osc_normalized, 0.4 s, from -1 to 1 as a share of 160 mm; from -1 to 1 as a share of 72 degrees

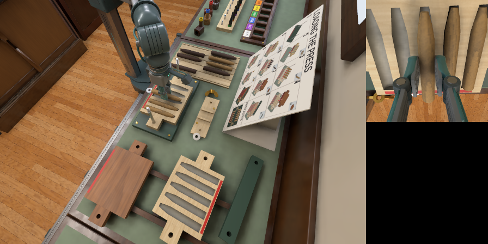R 624 -440 74, 0 0 -100, 23 -97 0, 18. Base. Camera 918 -696 580, -30 34 -89, 81 59 -4

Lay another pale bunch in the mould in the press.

[-0.002, 0.001, -0.091, 0.000, 0.000, -0.007, 0.66, 0.000, 0.000, 0.000]
